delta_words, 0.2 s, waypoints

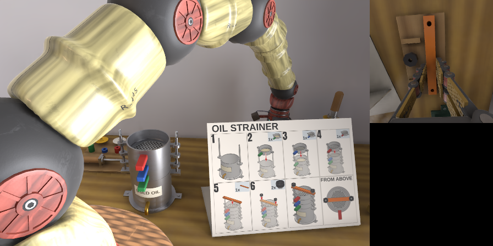R 336 509 748, 0 100 0, 10 0 100, 21. Camera 1301, 0 44 90, 100 0 0

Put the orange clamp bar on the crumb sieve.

R left 1 up 28 tipaway 0 close 21
